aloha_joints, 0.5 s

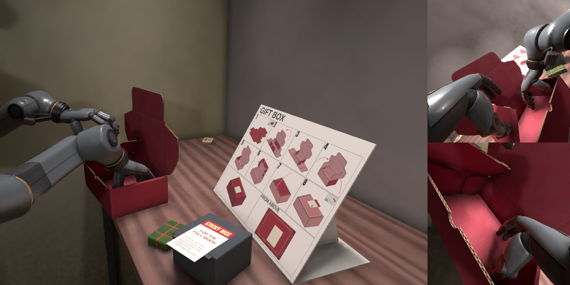R joints 38 38 -53 98 34 -58 33, 612 -56 19, 1 0 -100, 88 48 1, 73, tips 17 1 124, 28 91 125, 6 91 125, -17 91 121. L joints 5 21 -20 127 23 -51 2, 568 85 153, 46 -30 -84, -70 45 -55, 66, tips 15 -6 123, 27 -87 125, 6 -88 124, -16 -88 121. Torso joints 609. Base. Camera 402 -857 429, 49 82 -29, 86 -51 2
[0.084, 0.368, -0.349, 2.210, 0.399, -0.889, 0.038, 0.68, 0.015, -0.006, 0.123, 0.027, -0.087, 0.125, 0.006, -0.088, 0.124, -0.016, -0.088, 0.121, 0.671, 0.659, -0.921, 1.719, 0.586, -1.020, 0.575, 0.76, 0.017, 0.001, 0.124, 0.028, 0.091, 0.125, 0.006, 0.091, 0.125, -0.017, 0.091, 0.121, 0.609, 0.000, 0.000, 0.000]

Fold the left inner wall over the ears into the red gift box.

[0.099, 0.309, -0.430, 2.100, 0.314, -0.867, 0.053, 0.66, 0.018, -0.008, 0.123, 0.027, -0.088, 0.125, 0.006, -0.088, 0.124, -0.016, -0.088, 0.121, 0.671, 0.654, -0.928, 1.703, 0.599, -1.019, 0.568, 0.61, 0.017, 0.009, 0.124, 0.028, 0.087, 0.125, 0.006, 0.091, 0.125, -0.017, 0.091, 0.121, 0.609, 0.000, 0.000, 0.000]
